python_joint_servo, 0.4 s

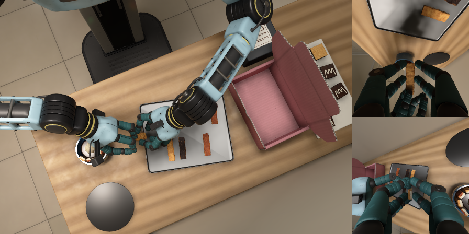R joints 82 55 -88 123 -113 53 -9, 488 -72 187, 44 46 -77, 0 -86 -51, 0, tips 19 -6 131, 19 6 130, -19 11 131, -19 -11 131. L joints 52 27 -55 97 -101 75 55, 476 -27 145, 0 -63 -78, 100 1 -1, 15, tips 19 16 131, 19 -15 131, -19 -16 131, -19 16 131. Torso joints 751. Base. Camera 572 14 1060, -12 6 -99, 36 93 1
right.servo_j([1.439, 0.962, -1.535, 2.151, -1.977, 0.917, -0.149])
right.gripper.move(0.000)
right.move_thumb(0.019, -0.006, 0.131)
right.move_index(0.019, 0.006, 0.130)
right.move_middle(-0.019, 0.011, 0.131)
right.move_ring(-0.019, -0.011, 0.131)
left.servo_j([0.901, 0.464, -0.952, 1.688, -1.764, 1.303, 0.965])
left.gripper.move(0.015)
left.move_thumb(0.019, 0.016, 0.131)
left.move_index(0.019, -0.015, 0.131)
left.move_middle(-0.019, -0.016, 0.131)
left.move_ring(-0.019, 0.016, 0.131)
torso.move(0.751)
base.move(0.000, 0.000, 0.000)

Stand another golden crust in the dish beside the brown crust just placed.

right.servo_j([1.455, 0.973, -1.527, 2.157, -1.950, 0.927, -0.160])
right.move_thumb(0.019, -0.004, 0.130)
right.move_index(0.019, 0.004, 0.129)
right.move_middle(-0.019, 0.004, 0.128)
right.move_ring(-0.019, -0.004, 0.129)
left.servo_j([0.900, 0.478, -0.944, 1.698, -1.755, 1.308, 0.962])
left.gripper.move(0.030)
left.move_thumb(0.019, 0.023, 0.131)
left.move_index(0.019, -0.023, 0.131)
left.move_middle(-0.019, -0.023, 0.130)
left.move_ring(-0.019, 0.023, 0.130)
